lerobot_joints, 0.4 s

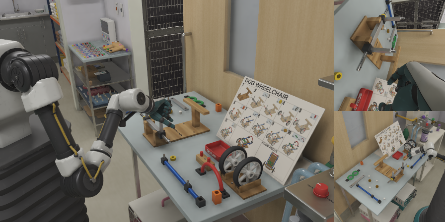R joints -7 22 132 6 -69 -41, 432 -339 176, 44 -58 -69, 78 63 -3, 27, tips 15 18 124, 15 75 126, 6 44 74, -10 41 66, -22 39 60. Torso joints 436. Base. Camera -471 -965 734, 74 53 -42, 56 -83 -5
{"j1.pos": -7.1, "j2.pos": 22.5, "j3.pos": 132.2, "j4.pos": 5.9, "j5.pos": -69.4, "j6.pos": -40.7, "grip.pos": 28, "thumb_x.pos": 14.8, "thumb_y.pos": 17.8, "thumb_z.pos": 124.4, "index_x.pos": 15.5, "index_y.pos": 75.4, "index_z.pos": 125.5, "middle_x.pos": 5.9, "middle_y.pos": 43.8, "middle_z.pos": 74.4, "ring_x.pos": -10.0, "ring_y.pos": 40.6, "ring_z.pos": 65.6, "little_x.pos": -21.5, "little_y.pos": 39.2, "little_z.pos": 59.6, "t1.pos": 435.7, "forward.pos": 0.0, "left.pos": 0.0, "turn_left.pos": 0.0}

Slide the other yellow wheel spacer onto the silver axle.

{"j1.pos": -20.2, "j2.pos": 38.2, "j3.pos": 132.2, "j4.pos": 21.8, "j5.pos": -50.1, "j6.pos": -42.0, "grip.pos": 28, "thumb_x.pos": 15.0, "thumb_y.pos": 17.6, "thumb_z.pos": 124.4, "index_x.pos": 15.4, "index_y.pos": 75.4, "index_z.pos": 125.5, "middle_x.pos": 5.7, "middle_y.pos": 43.1, "middle_z.pos": 73.8, "ring_x.pos": -10.1, "ring_y.pos": 40.6, "ring_z.pos": 65.1, "little_x.pos": -21.3, "little_y.pos": 39.3, "little_z.pos": 59.7, "t1.pos": 435.7, "forward.pos": -0.1, "left.pos": 0.0, "turn_left.pos": 0.0}
